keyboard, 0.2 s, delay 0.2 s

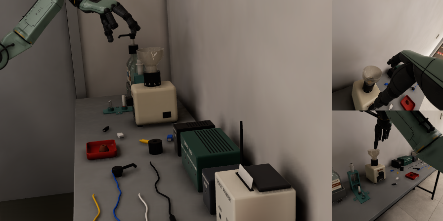R -165 202 1719, 42 91 3, 69 -29 -66, 115, tips 19 -13 147, 31 125 149, 8 125 150, -13 48 80. Camera 528, -2 27 96, 100 6 0

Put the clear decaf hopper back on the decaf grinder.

esc
